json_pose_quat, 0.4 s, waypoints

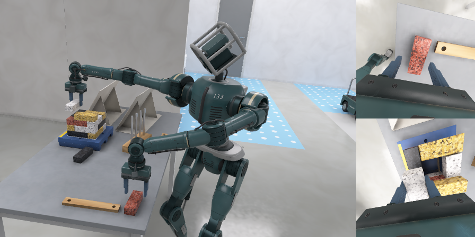R 349 -734 228, 2 -1 -100, -51 86 -2, 45. L 542 -32 73, 0 1 -100, 48 -88 -1, 70. Base. Camera 1228 656 794, -75 -55 -37, -62 78 8
{"right": {"position": [0.349, -0.734, 0.228], "rotation": [0.006, -0.264, 0.964, -0.008], "gripper": 0.045}, "left": {"position": [0.542, -0.032, 0.073], "rotation": [0.005, -0.969, -0.248, -0.003], "gripper": 0.070}, "base": [0.000, 0.000, 0.000]}

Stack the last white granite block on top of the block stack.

{"right": {"position": [0.348, -0.734, 0.229], "rotation": [0.006, -0.267, 0.964, -0.005], "gripper": 0.035}, "left": {"position": [0.541, -0.035, 0.072], "rotation": [0.003, -0.969, -0.247, -0.004]}}
